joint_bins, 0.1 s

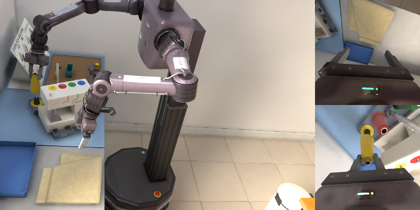R joints 80 27 -97 55 -59 11 54, 646 -152 217, 14 31 -94, -91 41 0, 38. L joints 118 80 -125 104 -67 3 113, 479 409 319, 24 -11 -97, 1 99 -11, 110. Torso joints 870. Base. Camera 627 1388 1282, -33 -72 -61, -94 28 18

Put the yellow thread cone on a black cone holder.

128 128 128 128 128 127 129 1 128 128 128 128 128 128 128 255 128 128 128 128
